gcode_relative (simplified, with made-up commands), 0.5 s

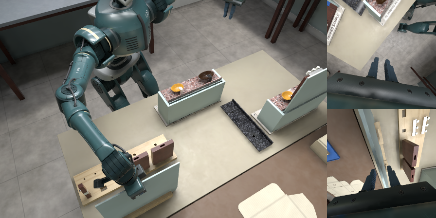R 545 -523 253, 11 17 -98, -91 42 -3, 32. L 398 342 380, 0 -1 -100, -100 0 0, 18. Base. Camera 764 -686 1039, -35 48 -81, 81 59 0

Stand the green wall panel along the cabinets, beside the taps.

T1 G91 G1 X0.7 Y1.2 Z-11.2 A0.0 B0.0 C0.0 S0.7
